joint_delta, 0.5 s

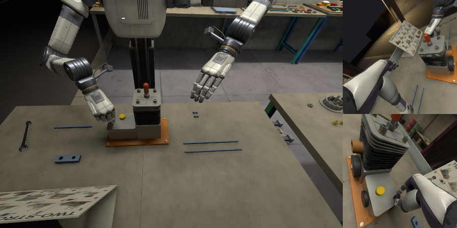R joints 30 32 -39 108 42 -70 6, 533 -106 115, 2 2 -100, 77 64 2, 3, tips 15 33 124, 16 57 125, 7 45 62, -10 42 56, -22 42 51. L joints 103 70 -110 109 101 -35 -13, 547 253 271, 12 -12 -98, -69 70 -17, 96, tips 15 19 119, 21 -112 121, 4 -112 122, -12 -113 118, -28 -111 98. Torso joints 729. Base. Camera 993 80 626, -69 10 -72, 9 99 5

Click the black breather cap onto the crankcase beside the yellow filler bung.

R487499497486493526490497t501510497i502490496m500500500r500499501l501500500 L500499500500500500501500t500500500r500500500l500500500 B500500500
